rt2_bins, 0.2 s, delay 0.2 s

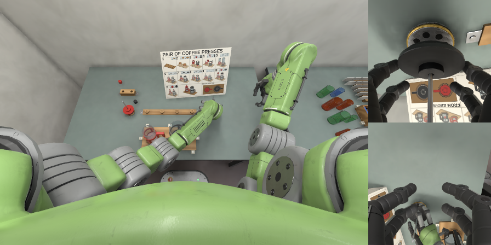R 483 -375 261, 0 1 -100, -100 0 0, 37, tips 18 -26 146, 18 27 146, -18 27 146, -18 -27 146. L 556 -171 64, 56 -15 -82, 26 97 0, 88, tips 18 54 147, 18 -50 146, -18 -40 146, -18 42 147. Base. Head 0 66. Camera 93 -2 856, 40 0 -91, 0 -100 0

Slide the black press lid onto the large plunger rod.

0 128 128 128 128 128 128 180 128 128 128 128 128 128 128 128 128 128 128 128 128 128 128 128 128 128 71 128 131 128 128 124 128 128 126 128 128 129 128 128 128 128 128 128
